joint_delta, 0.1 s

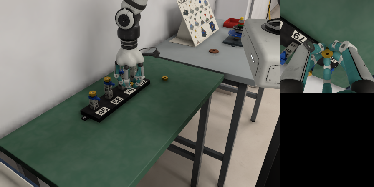R joints 7 43 111 -1 27 -60, 529 -76 119, 0 0 -100, 59 81 1, 22, tips 0 -18 147, 17 -5 146, 11 16 147, -12 16 146, -18 -5 147. Torso joints 870. Base. Camera 295 741 599, 20 -83 -53, -97 -22 -2

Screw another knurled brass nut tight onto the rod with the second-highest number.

R530497461494541245485t500516491i478506487m486483488r514483488l524505486 B500500500
